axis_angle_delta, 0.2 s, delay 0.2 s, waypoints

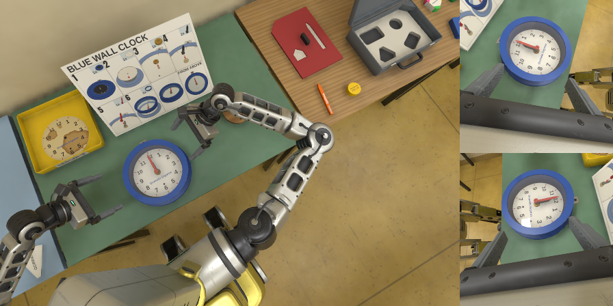R 385 -198 167, 3 71 -71, 100 -4 0, 105. L 384 75 169, 4 -70 -71, -100 -7 0, 105. Base. Camera 114 -180 961, 19 -14 -97, -58 -81 0

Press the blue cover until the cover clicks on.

done
